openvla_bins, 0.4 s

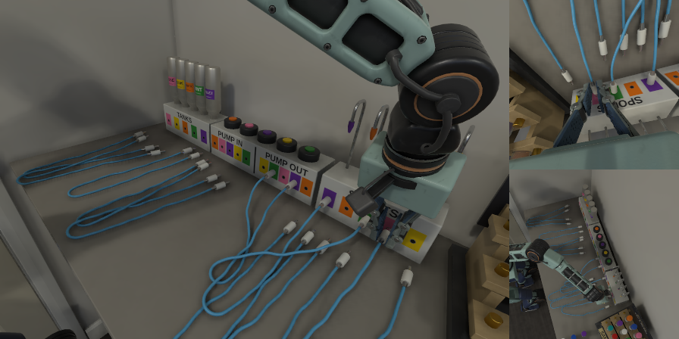R 216 105 428, 19 66 72, -74 -38 55, 12. Base. Camera 1227, 6 -85 -52

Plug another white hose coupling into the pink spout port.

131 127 131 128 128 128 1 128 128 128
